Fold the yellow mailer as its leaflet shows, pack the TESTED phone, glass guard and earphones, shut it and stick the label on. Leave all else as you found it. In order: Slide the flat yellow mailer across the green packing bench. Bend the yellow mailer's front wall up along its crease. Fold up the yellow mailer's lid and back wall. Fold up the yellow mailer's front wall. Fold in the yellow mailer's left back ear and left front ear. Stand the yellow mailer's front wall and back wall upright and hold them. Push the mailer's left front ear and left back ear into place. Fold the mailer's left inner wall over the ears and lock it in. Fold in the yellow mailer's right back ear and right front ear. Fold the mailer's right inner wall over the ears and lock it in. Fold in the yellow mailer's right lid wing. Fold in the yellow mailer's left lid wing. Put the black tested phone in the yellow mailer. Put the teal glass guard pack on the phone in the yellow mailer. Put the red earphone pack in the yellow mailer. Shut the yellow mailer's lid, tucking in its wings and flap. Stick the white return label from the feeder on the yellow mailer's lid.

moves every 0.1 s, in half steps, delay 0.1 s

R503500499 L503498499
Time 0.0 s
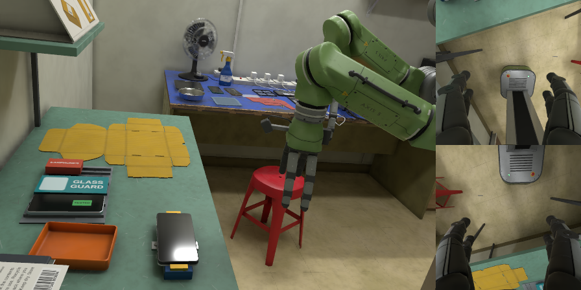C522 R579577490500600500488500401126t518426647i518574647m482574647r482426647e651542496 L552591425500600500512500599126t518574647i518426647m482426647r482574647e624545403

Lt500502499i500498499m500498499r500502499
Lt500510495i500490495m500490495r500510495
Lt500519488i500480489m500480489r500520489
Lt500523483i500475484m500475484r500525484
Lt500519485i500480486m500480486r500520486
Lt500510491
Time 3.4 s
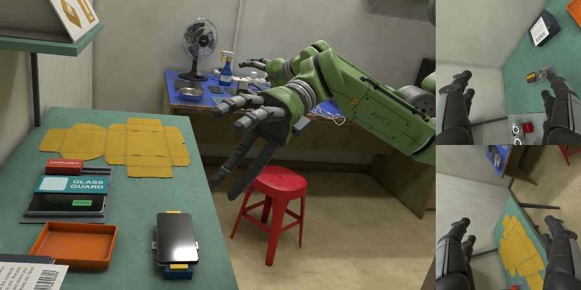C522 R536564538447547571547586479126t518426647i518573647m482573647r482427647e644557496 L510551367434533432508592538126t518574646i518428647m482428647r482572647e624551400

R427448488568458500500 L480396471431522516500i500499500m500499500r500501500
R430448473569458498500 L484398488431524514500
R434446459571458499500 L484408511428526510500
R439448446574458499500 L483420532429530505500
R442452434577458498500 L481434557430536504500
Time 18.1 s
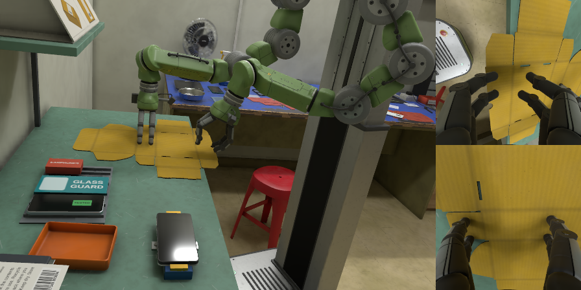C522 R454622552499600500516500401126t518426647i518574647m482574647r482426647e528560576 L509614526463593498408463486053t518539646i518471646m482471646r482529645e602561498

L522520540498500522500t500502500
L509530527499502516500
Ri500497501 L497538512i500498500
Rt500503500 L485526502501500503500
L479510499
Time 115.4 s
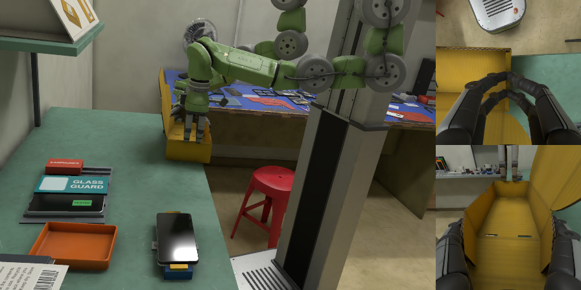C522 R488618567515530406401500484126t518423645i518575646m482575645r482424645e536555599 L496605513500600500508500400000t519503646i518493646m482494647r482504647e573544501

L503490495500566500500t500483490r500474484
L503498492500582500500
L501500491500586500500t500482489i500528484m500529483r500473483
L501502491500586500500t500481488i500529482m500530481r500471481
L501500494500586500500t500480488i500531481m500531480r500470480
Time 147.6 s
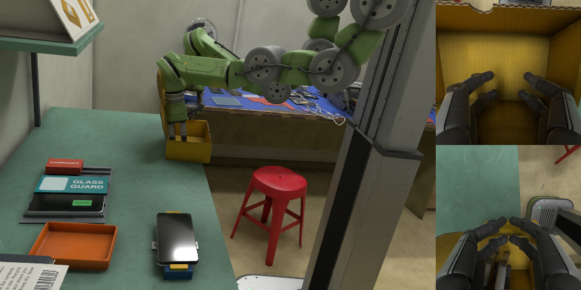C522 R488604570499600497600501502011t519486646i518513646m482514647r482486646e559567563 L485620531518598502510500400051t519533646i518467647m482474646r482527646e538541491

R496482533488550488500t500485500i500515500m500515500e489476510 L511528493500502493500m500491501r500510502e493520500
R493494534488554488500m500507499r500494500 L513528494m500490502r500510502
R493498534487554487500m500502500 L513528494m500489502r500511503
R496498533487552487500 Lm500487503r500512503
R500500531487552487500 Lm500486503r500513504
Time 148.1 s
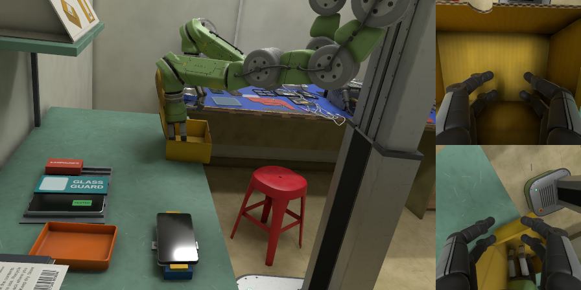C522 R487600578505598483590488457045t519469646i518530647m482531647r482469647e554559569 L485621531518598502509500400051t519533646i518467647m482473645r482529644e538543491

R501500529487552487500 Lm500484503r500514504
R500500526488554488500 Lm500483504r500515504
R499500525488554488500 Lm500481504r500516504
R500500523487552487500 Lm500480504r500517504
R499500521486552489500 Lm500479504r500518504
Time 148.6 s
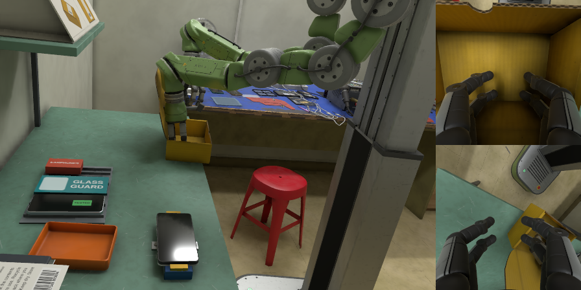C522 R487600585505595469557472423045t519469646i518530647m482531647r482469647e553553574 L485621531518598502509500400051t519533646i518467647m482473645r482529645e538543491

R496500518486552489500 Lm500478503r500519504
R484500518485552491500 Lm500477503r500520504
R469500516482550491500 Lm500476503r500521504
R438504509482534496500 Lr500522504
R406506503480518502500 Lm500479502
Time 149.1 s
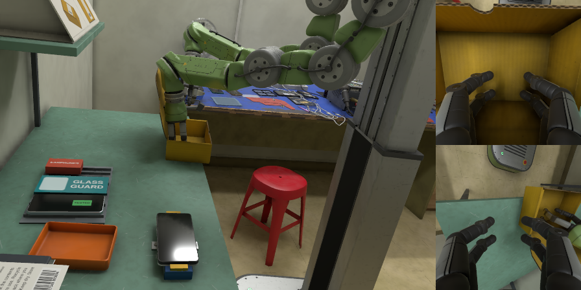C522 R482600590496589454514455412045t519469646i518530647m482531647r482469647e549551581 L485620531518598502509501400051t519533646i518467647m482467646r482530646e538543491

R390508500481508507500 Lr500522503
R395506499483502508500 Lr500522502
R434504497491500506500 Lm500486501
R476500497 Lm500487501r500522502
Lm500488501r500522502
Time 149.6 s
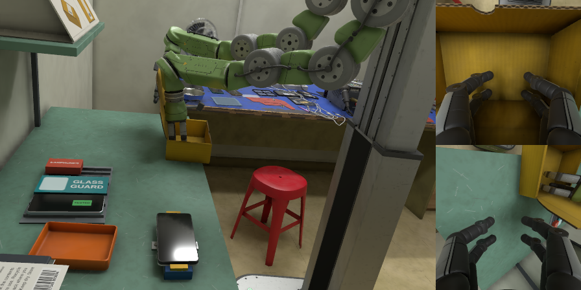C522 R460601590490581442511443419045t519469646i518530647m482531647r482469647e533544588 L485620531518598502509501400051t519533646i518467647m482462647r482532647e538543491

Lm500489501
Lm500490501r500523501
Lm500491501
R491500485499500502500 Lm500492501
R475496461 Lm500492501
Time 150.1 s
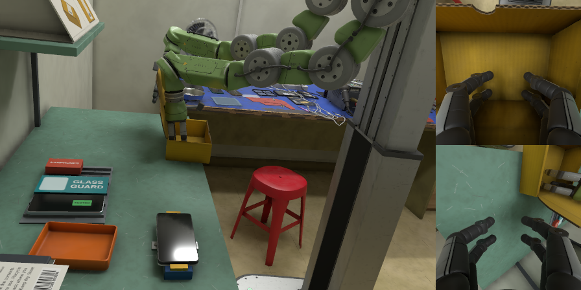C522 R459601589489581442512444418045t519469646i518530647m482531647r482469647e533545588 L485620532518598502509501400051t519533646i518467647m482463647r482533646e538543491

R473494441499498502500 Lm500493501r500523501
R484494431499498502500 Lm500493501
R503498445 Lm500494501
R520500475 Lm500495501
R535500496
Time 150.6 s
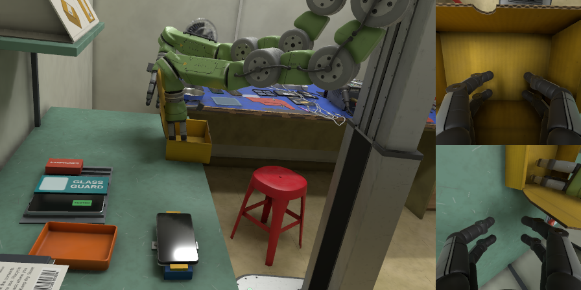C522 R456600576489581442513443419045t519469646i518530647m482531647r482469647e533547582 L485620532518598502509501400051t519533646i518467647m482463647r482533646e538543491

R552502504 Lm500496501r500523502
R559502496 Lm500497502
R554500484 Lm500498502
R557500472i500501500
R569502460 L513532487499500490500m500499501
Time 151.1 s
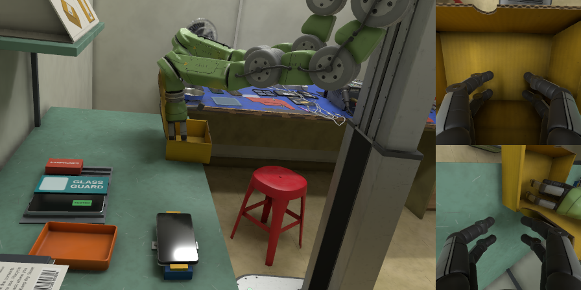C522 R472600574488581442513443419043t519469646i518529646m482531647r482469647e548553577 L485620532517598503509501400051t519533646i518467647m482464647r482534646e538543490

R563502452
R538502450 Lm500499501
R504502451 Lm500500501
R477502453m500504501 Lr500521502
R456502457m500506501
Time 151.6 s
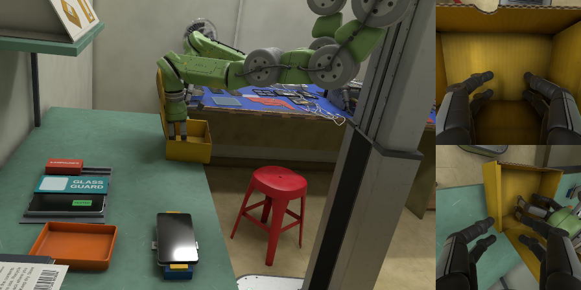C522 R479600563489581442513443419046t519469646i518531646m482526646r482469647e557556570 L485620532518598502509501400051t519533646i518467647m482464647r482535646e537543491

R444500461m500507501 Lm500501501
R454498472m500507501
R476500485m500506501 Lm500502501r500520502
L514532485
hold
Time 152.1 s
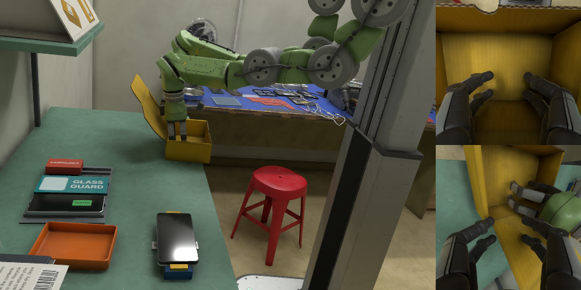C522 R471600557489580441513443419046t519469646i518531646m482531646r482469647e550555570 L485620532518598502509501400051t519533646i518467647m482464647r482535646e537542491

R511500502 Lm500503500r500519502
R535498512
R554498519m500501501
R562496522 Lm500504500
R556494535m500497500 Lr500518502
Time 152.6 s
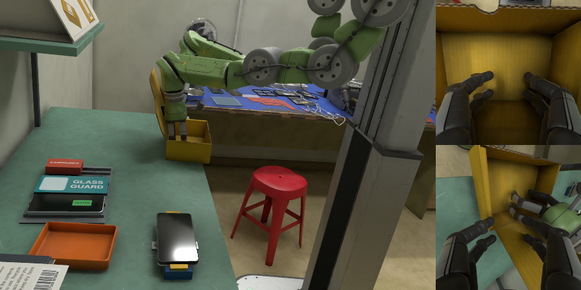C522 R478599560488580442513443419046t519469646i518531646m482535647r482469647e556556570 L485620532518598502508501400051t519533646i518467647m482464647r482535646e537542491

R541492559m500497500 Lm500505500
R531490576
R528490581m500498499 Lr500518503
R523492561 Lm500506500r500517503
R511496528
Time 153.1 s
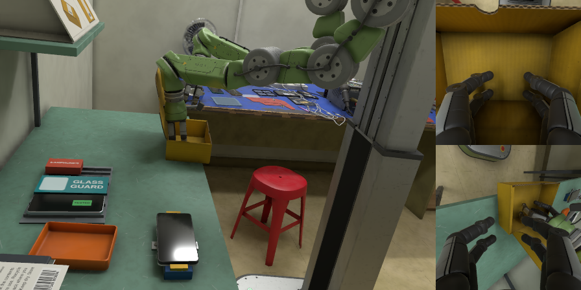C522 R489596579488580441513443419046t519469646i518531646m482531647r482469647e561553574 L485620532518598502508500400051t519533646i518467647m482465647r482535647e537542491

Lm500506500
Lm500507500
R499500497 Lr500516502
hold
hold
R498498499 Lm500507500
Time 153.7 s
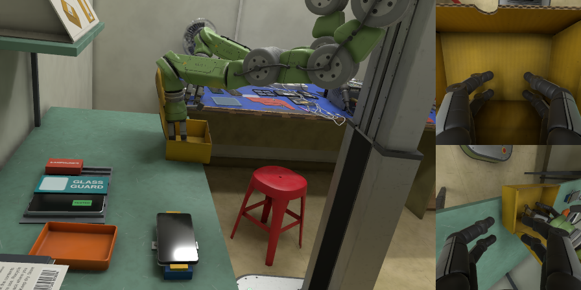C522 R490596580489580442513443419046t519469646i518531646m482531646r482469647e561553574 L485620532518598502508500400051t519533646i518467647m482466647r482535647e537542491

hold
Lr500515502
Lr500515503
Lr500514503
Rt500498500i500502500m500502500r500498500 Lt500498500i500503500r500505502
R493498503507498500500 L515528483t500496500i500506499m500507499r500496500
R486496510517496499500 L516524482t500486497i500521495m500522495r500479495
R484494514522496499500 L515518483t500476492i500535487m500537487r500465488
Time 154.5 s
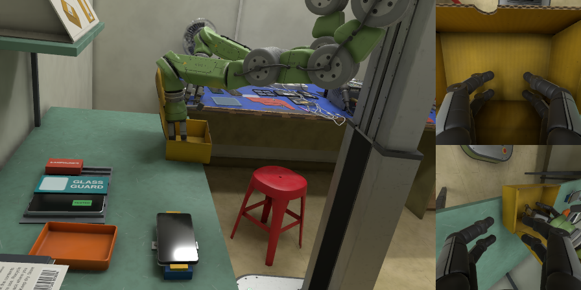C522 R489596581489582444514446417048t519468646i518532646m482532646r482468647e560552575 L485620531518598502508500400045t519531646i518470646m482466646r482532646e538543490

R485494512520496498500 L513512487500498493500t500476491i500532487m500538486r500464487
R486492515520496498500 L493506489500494496500t500510503i500485504m500488504r500512504
R488492516521496496500 L467498489501490498500
R489494514523496498500 L457498485501488498500
R488496512520496498500 L458506481499486497500m500479505r500521505
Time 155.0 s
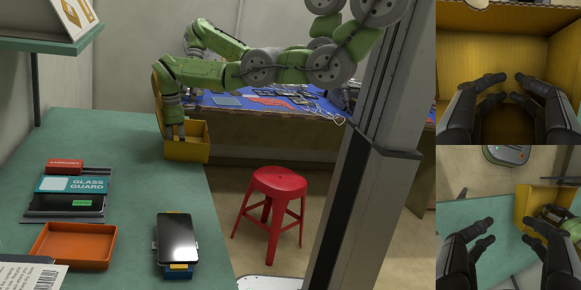C522 R485595585493592461516462409049t519467646i518532646m482532646r482467647e556551574 L482621529521598503513500401034t519527646i518477645m482483643r482518643e533540490

R490498505e491498499 L456510480498486499500m500481504r500519504e457486502
R494498501504500500500 L458512481501488498500m500481504r500519504
L475512487m500482504r500518504
L496508491500498500500m500482503r500518504e496506500
Re496508502 L514490497496504510500m500484503r500517503e537530493
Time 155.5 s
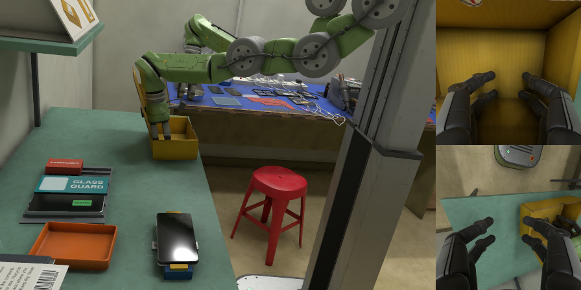C522 R483594587494594468517469406049t519467646i518532646m482532646r482467647e555551574 L472620526520598505522501402045t519530647i518470646m482472646r482527645e525537491

Re497510501 L524466503495510520500e567540490
L529442502498510527500m500501500r500504500
L537426483503506525500m500509499r500492499
R505500484502500501500 L542422455508502521500m500511498r500488498
R499502445508500503500 L537432429516500517500m500508499
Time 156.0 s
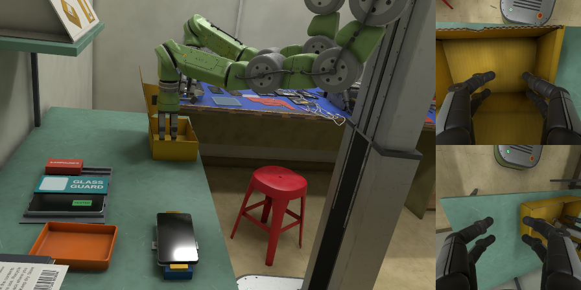C522 R483595587494594468517469406049t519467646i518532646m482532646r482467647e555552574 L477608524500600504516504401045t519530647i518470646m482463648r482539648e547547482

R496506408513500501500 L530452410520500513500r500494499
R496508392519500500500 L521474398525500509500m500502500
R500510390522500499500 L517490393528500508500
R503514392523500500500 L515498392531500507500
R503518396526500500500 L507502397531502507500
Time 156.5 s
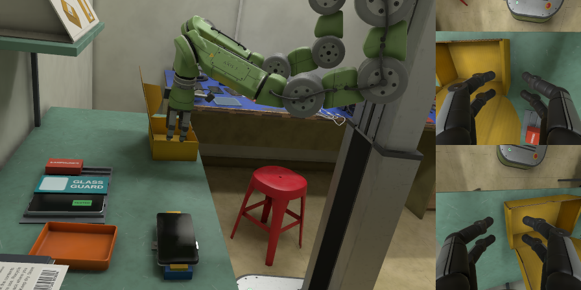C522 R482597566494598480517482403049t519467646i518532646m482532646r482467647e559555564 L483599503490597523515524404045t519530647i518470646m482469647r482531646e562553468

R495526405524502499500 L485504406529500511500
R478542421519500495500e467512466 L457506422526500511500e499506483
R456560449510500492500 L428506446521500511500
R444574473504500490500 L406506466517498511500
R454576488500500493500e464498494 L398506475513498513500e424502479
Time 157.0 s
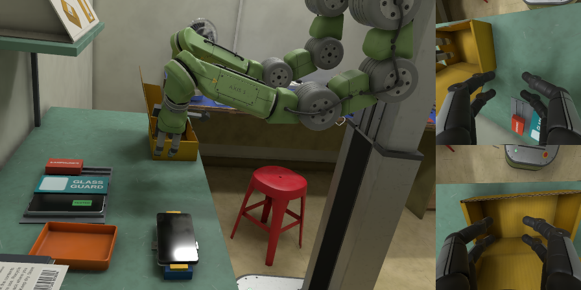C522 R476608543499600500516500401049t519467646i518532646m482533646r482467647e550558554 L472600480481585549511551415045t519530647i518470646m482469647r482531646e558554457

R472572497500500493500 L414506480512498512500
R486558501500500496500 L455500489
R493538500500500496500
R504524500500500488500 L505498503499498502500
R505524503501500479500 L502500504
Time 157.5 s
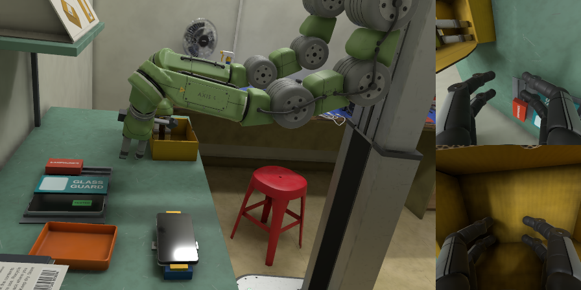C522 R469621541504600501516501401049t519467646i518532646m482532645r482467646e543557553 L457601476476581554509557418045t519530647i518470646m482469647r482531646e549554455

R504526505502500473500m500503502
R507526504503500476500
R510526504502500482500r500500502
R510528504m500503503
hold
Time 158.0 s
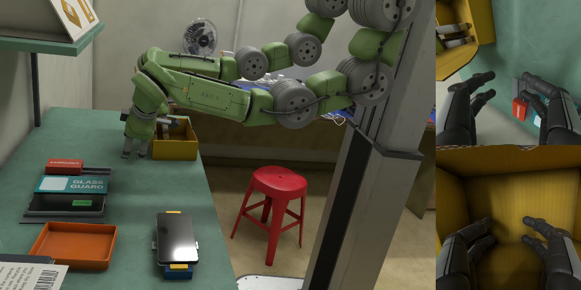C522 R468621541516599503517501401049t519467646i518532646m482531645r482467645e533551551 L458601477475581554509557418045t519530647i518470646m482469647r482531646e549554455

Rm500504503
Rm500505503r500500502
Rm500505504r500500503
L493502503
Rm500506504 L492504505
L492504505
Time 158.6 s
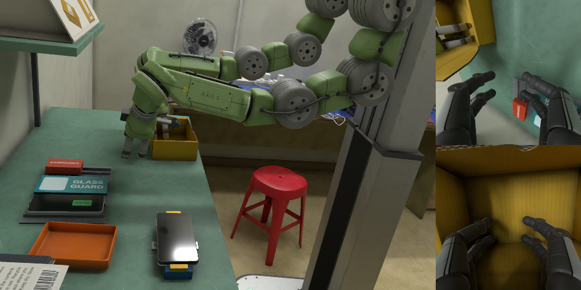C522 R468620541516599503517501401049t519467646i518532646m482531646r482467647e533551551 L458601477475581554509557418045t519530647i518470646m482469647r482531646e548554455

Rm500508503
Rr500501502
Rm500509503
L496500507
Rm500509503 L490498543500494500500
Rm500510503 L485494582499490502500
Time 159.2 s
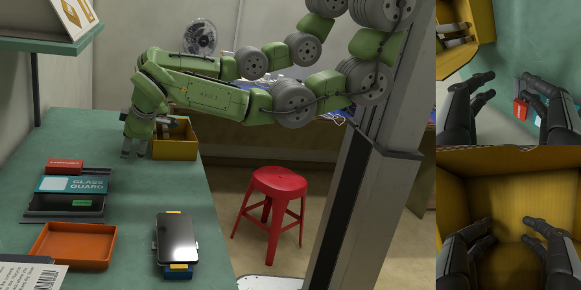C522 R468620541516599504517501401049t519467646i518532646m482531646r482467647e533551551 L457601477475581554509557418045t519530647i518470646m482469647r482531646e548554455

Rr500500501 L498494572499492502500
Rm500511503 L517498537500496500500
L540504515
Rm500511503 L553504516
L551502524
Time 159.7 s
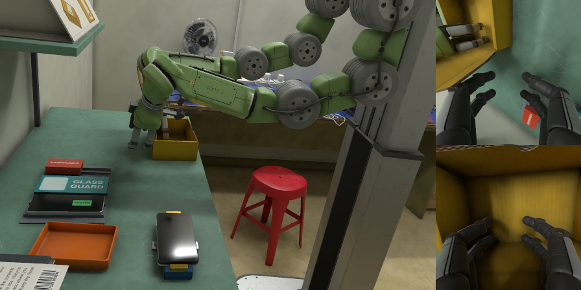C522 R468620541516599504517501401049t519467646i518532646m482531646r482467647e533551551 L462600490472581552513557419045t519530647i518470646m482469647r482531646e557557460

Rm500512503 L542502535
L546502552
Rm500513503 L552502565
L535502562
Rm500514503r500499501 L505502553
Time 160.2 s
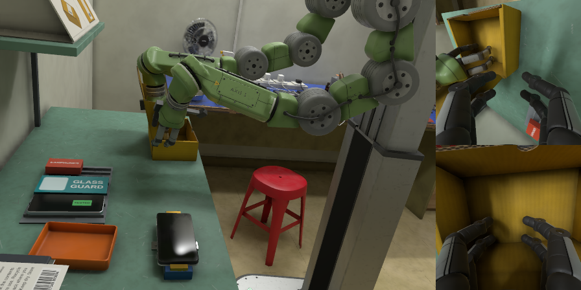C522 R468620541516599504517501401049t519467646i518532646m482531646r482467647e533551551 L475600501472581552513557419044t519530647i518470646m482470647r482531646e568559462

L475502544
L454504533m500496500
Rm500515503 L440502524m500495501
Rr500499501 L437502515m500493501
L455500508
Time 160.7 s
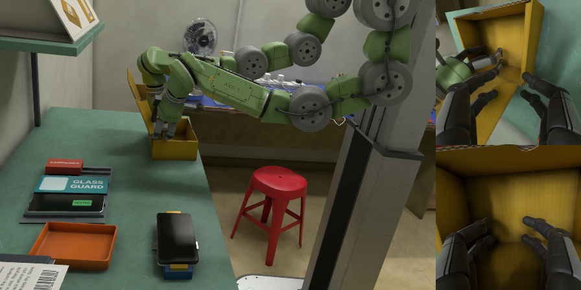C522 R468620541516599503517501401049t519467646i518532646m482532646r482468647e533551551 L469600511472580552513557419045t519530647i518470646m482473646r482531646e561558465

Rm500515503r500498501 Lm500495501
hold
Rr500497501 L500504500
L520502498
Rm500515502 L546500498
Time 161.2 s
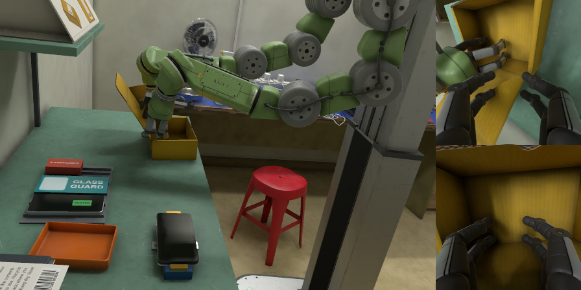C522 R468620542517599503516500401049t519467646i518532646m482532646r482468646e533551551 L464599512472580552513557419045t519530647i518470646m482468647r482531646e558557466

Rr500496501 L560498497
R513526501501500494500r500496502 L564496492m500501500
R523494505500496507500m500515503e541528506 L560494471m500502500
R533456511497490520500r500495502e581540513 L556492448m500503500
R544422516496490526500m500507501r500499500 L557488434e557506484
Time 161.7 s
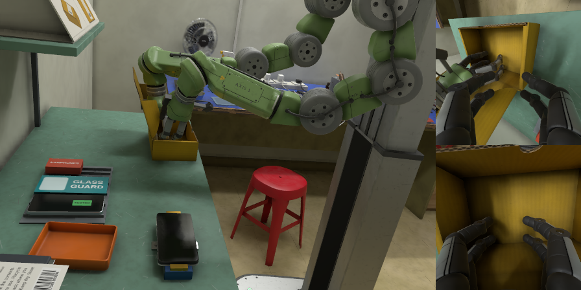C522 R470619542512599502519500402049t519467646i518532646m482543649r482465648e542556553 L479598508472580552513557419045t519530647i518470646m482467647r482531646e574559462

R557410519494496525500m500491498r500502499e550510510 L561486432497502501500e552506488
R569420526496500518500m500487498 L552492445487514502500
R571432530498500515500m500488498 L540496466476530501500
R547460522499500506500 L531498477471538501500
R517486511 L528498477468540502500
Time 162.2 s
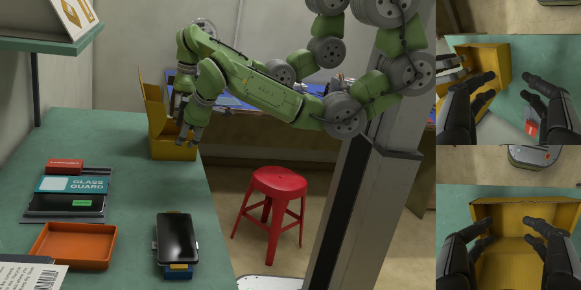C522 R483600547493600499521501402049t519467646i518532646m482536647r482466647e561559556 L491596495476584548503550414045t519530647i518470646m482469647r482531646e581559461

L528500477468540502500
L530498478467540503500
L534498479469540504500
L536498480470538503500
L536498480468538502500
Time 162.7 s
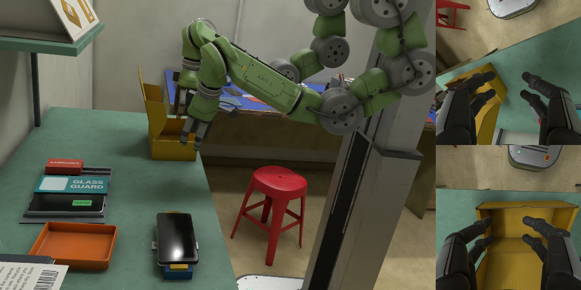C522 R485598548493600498522500402049t519467646i518532646m482533647r482466647e563559557 L500596488488596527465521409045t519530647i518470646m482469647r482531646e581557461

L530498481470538503500
L519500488480524502500
R500500500 L508500495493508500500
hold
hold
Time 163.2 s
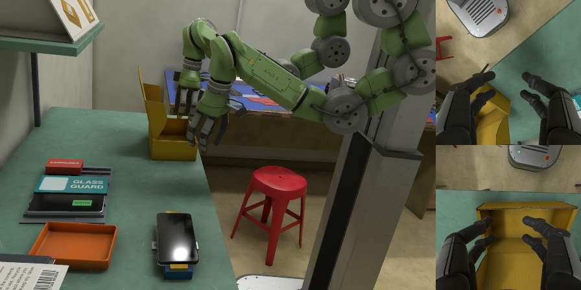C522 R485598548493600498522500402049t519467646i518532646m482533647r482466647e563559557 L505596484490599512446505416045t519530647i518470646m482469647r482531646e583556461

L503500499500500500500
hold
hold
R504498500
hold
hold
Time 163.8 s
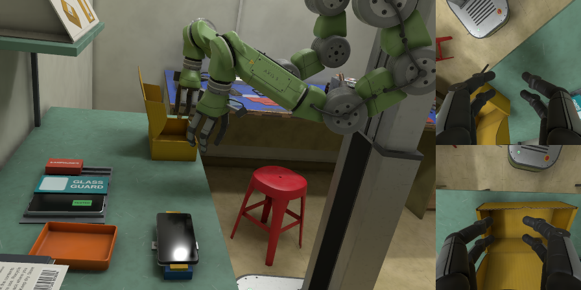C522 R485598548493600498522500402049t519467646i518532646m482533647r482466647e563559557 L505596484490599512446505416045t519530647i518470646m482469647r482531646e583557461

R502500501
hold
R504496505499490502500t500495500i500506500m500505500r500496500 Lt500505500i500495500m500496499r500505500
R508492517495470504500t500489500i500511500m500510500r500490500 Lt500511500i500489500m500490499r500510500
R512490526492454502500t500484500i500516500m500516500r500485500 Lt500516500i500484500m500485500r500516500
R513488529492450502500t500487500i500513500r500487500 Lt500518500i500482500m500482500r500518500
R510488530491450504500 Lt500518500i500481500m500481500r500519500
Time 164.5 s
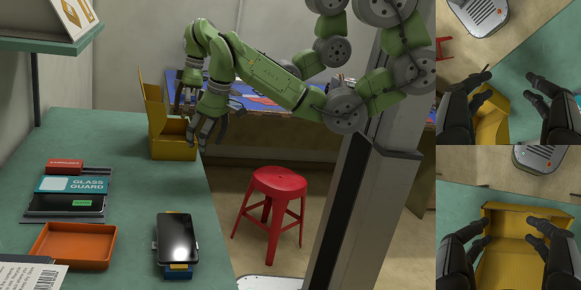C522 R487597552493599493544497410073t519455647i518544647m482544647r482456647e565559559 L505596484490599512446505416069t519543647i518458647m482458647r482542647e583557461

R510488530491448504500i500504500 Lt500518500i500481500m500481500r500519500
R511488528492448502500 Lt500515500i500481500m500481500r500519500
R511488528493450503500 Lt500517499i500481499m500481499r500519499
R510490522493460503500 Lt500515498i500482496m500482496r500519496
R505494510497478501500r500499500 Lt500517494i500482493m500482493r500518493
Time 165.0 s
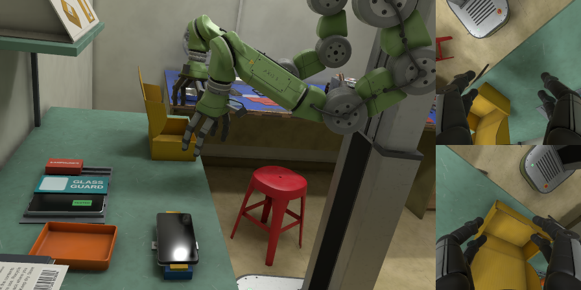C522 R489594559496598482580493440084t519450646i518550647m482549647r482451647e564558562 L505596484490599512446505416125t519570647i518429647m482429647r482571647e583557461

Lt500518490i500482489m500482489r500518489
R501498498 Lt500516490
hold
Lt500504497m500496497r500504497
hold
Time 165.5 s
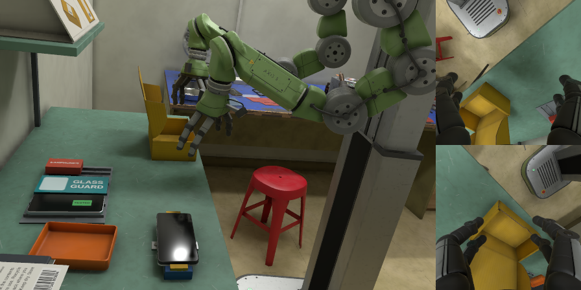C522 R490593560497598481583492445084t519450646i518550647m482549647r482450647e564558562 L505596484490599512446505416126t519592635i518409636m482409636r482591636e583557461

L504498500
L507496500
hold
hold
hold
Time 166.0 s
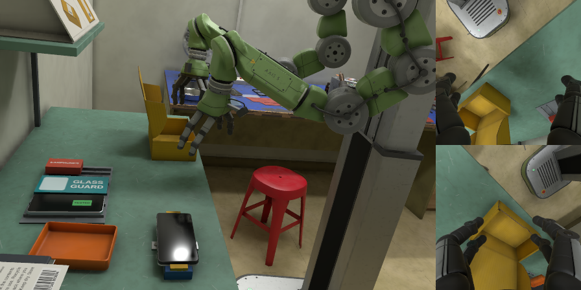C522 R490593560497598481583492445084t519450646i518550647m482549647r482450647e564558562 L505595484490599512446505416126t519592635i518408635m482408635r482592635e584556461

B502499500
B512493499
B525485497
B535480496
B536479496
L490504505 B528483497
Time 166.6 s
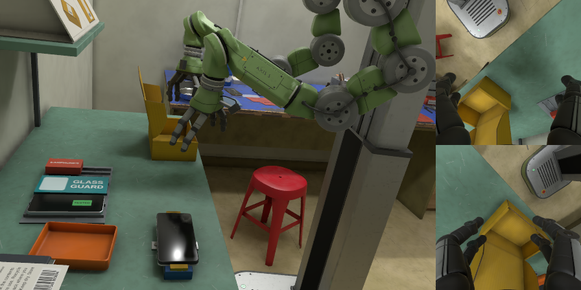C522 R480593567496598481583493444084t519450646i518550647m482549647r482450647e551558570 L495595490490599512446505416126t519592635i518408635m482408635r482592635e570556469

B514492499
hold
hold
Re500490500
hold
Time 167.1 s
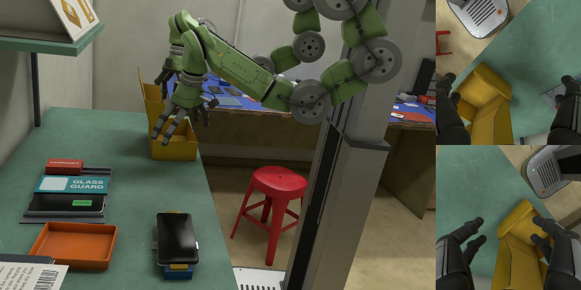C522 R474593571496598481582492444084t519450646i518550647m482549647r482450647e549558572 L489595494490599512445505416126t519592635i518408635m482408635r482592635e567556471

hold
hold
hold
hold
hold
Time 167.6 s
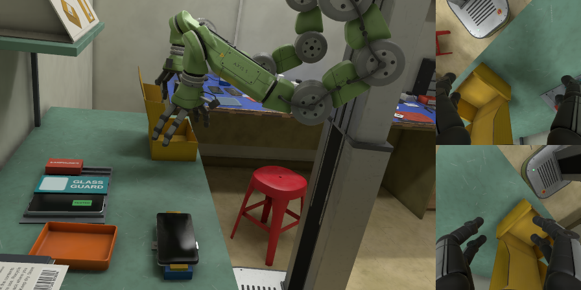C522 R473594571497598481582492444084t519450646i518550647m482549647r482450647e548557572 L488596494491599512445505416126t519592635i518408635m482408635r482592635e566556471

L460498473499512502500
L410502452499524502500
L394502432499532502500
L409504415497538501500
L440504395496542502500
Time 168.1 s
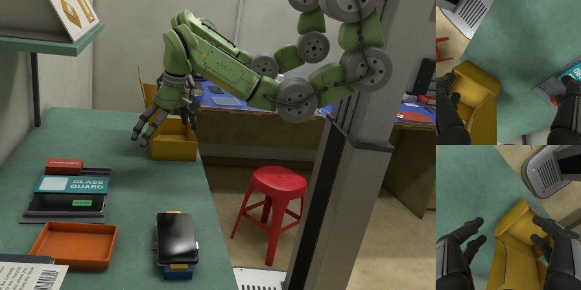C522 R474593570496598481582492444084t519450646i518550647m482549647r482450647e548557572 L475596485492599513434505425126t519592635i518408635m482408635r482592635e553556471

L473502380497544505500
L489500373497546505500
L489502373495546504500
L481506375495546504500
L468508381498542503500
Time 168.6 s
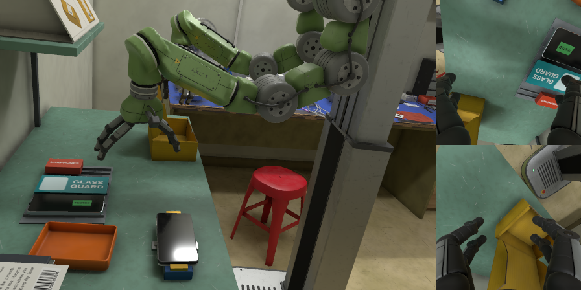C522 R474593570496598481582492444084t519450646i518550647m482549647r482450647e548557572 L464597452496599514408501462126t519592635i518408635m482408635r482592635e537555460

L439514404502532504500
L412518429507518504500
L397526450510508504500
L399532466509502505500
L419538478
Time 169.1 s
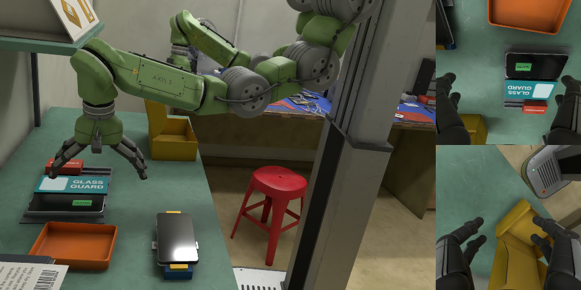C522 R473593570497598481582492444084t519450646i518550647m482549647r482450647e548557572 L446602432498598520402502482126t519592635i518408635m482408635r482592635e519549449

L444538489498498503500
L472524497
hold
L501500503
hold
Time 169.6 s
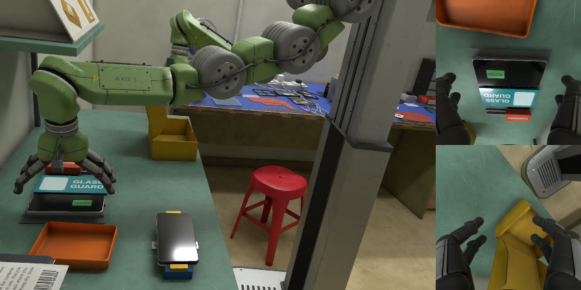C522 R474593570497598481582492444084t519450646i518550647m482549647r482450647e548557572 L433610429497598522402501481126t519592635i518408635m482408635r482592635e507540444

hold
hold
hold
hold
L502496504
